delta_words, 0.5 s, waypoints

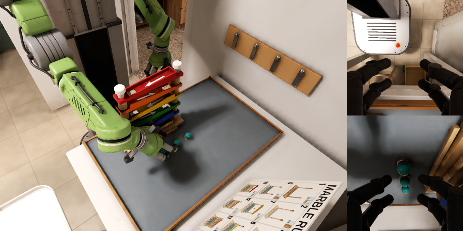R 8 624 400, 50 77 40, -62 0 78, 40, tips 18 -28 147, 18 28 147, -18 28 147, -18 -28 147. L -31 635 762, -5 100 7, 79 0 61, 44, tips 19 30 146, 18 -30 147, -18 -30 146, -18 30 147. Base. Camera 1446, 4 76 65, 100 -6 0

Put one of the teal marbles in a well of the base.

R right 6 down 22 away 5 tipaway 0t500501500i500499500m500499500r500500500 L right 0 tipaway 0 close 1t500500500i500500500m500500500r500500500 B500500500
